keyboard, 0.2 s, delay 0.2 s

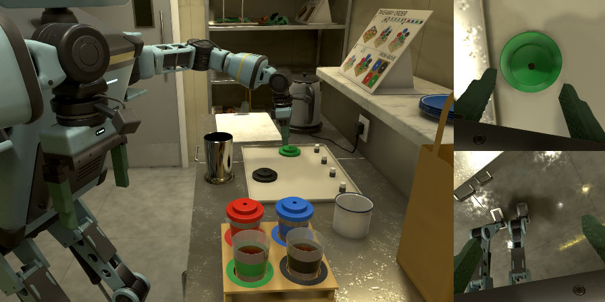R -194 262 440, 0 100 0, -32 0 -95, 110. L 209 455 1168, 13 99 -4, -23 -1 -97, 70. Base. Camera 517, -1 40 92, 100 1 0

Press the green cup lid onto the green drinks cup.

L> d1 f12 s1
